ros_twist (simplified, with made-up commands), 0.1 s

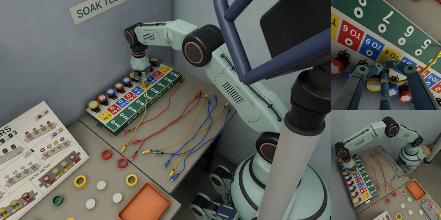R 622 -56 63, 1 0 -100, -2 100 0, 5, tips 0 -7 145, 11 5 146, -11 3 146. Base. Camera -1 489 781, 43 -49 -76, -77 -64 -3

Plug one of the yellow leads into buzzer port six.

twist: {linear: {x: -0.004, y: 0.007, z: -0.002}, angular: {x: 0.00, y: 0.00, z: 0.00}}
gripper: {position: 0.000}
thumb: {thumb_x: 0.000, thumb_y: -0.031, thumb_z: 0.015}
index: {index_x: 0.036, index_y: 0.016, index_z: 0.018}
middle: {middle_x: -0.036, middle_y: 0.026, middle_z: 0.018}
cmd_vel: {linear: {x: 0.000, y: 0.000}, angular: {z: 0.00}}
